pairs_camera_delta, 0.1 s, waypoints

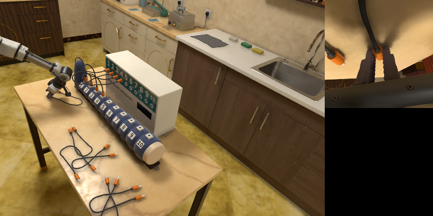R -682 -76 1418, -66 51 56, -25 55 -79, 14. Base. Camera 1687, 13 -79 -59

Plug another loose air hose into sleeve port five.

position x=-10 y=-9 z=-22 rotation rx=-2.7 ry=+2.7 rz=+3.3 grip=-14 | base forward=+0 left=+0 turn_left=+0.0
